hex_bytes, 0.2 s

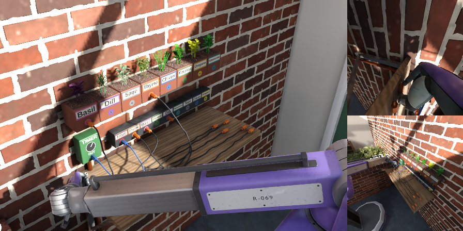R -289 863 894, 59 57 58, -72 4 69, 6, tips 15 29 122, 15 65 123, 6 36 87, -9 32 78, -18 32 70. Base. Camera 878, 0 53 85, 100 0 0

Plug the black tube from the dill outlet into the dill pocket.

8007F181E86A81585FED5800800800800800800800800800800800800800800800800800800
